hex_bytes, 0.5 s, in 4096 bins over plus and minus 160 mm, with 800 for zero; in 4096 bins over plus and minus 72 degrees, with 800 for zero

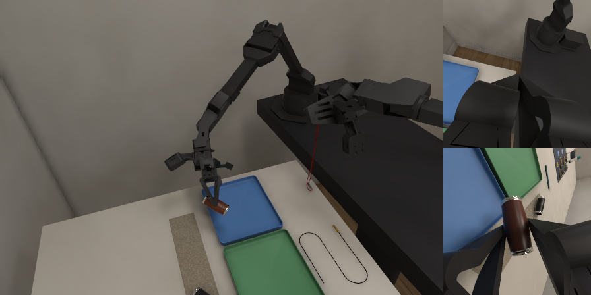R -64 629 581, 9 63 -77, 2 -78 -63, 30. L 217 473 711, -21 70 69, 96 0 29, 0. Camera 722, -4 61 79, 100 7 0

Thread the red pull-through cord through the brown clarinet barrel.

B5582C76E77785444F9A69EB81F60D7F3851804FFF
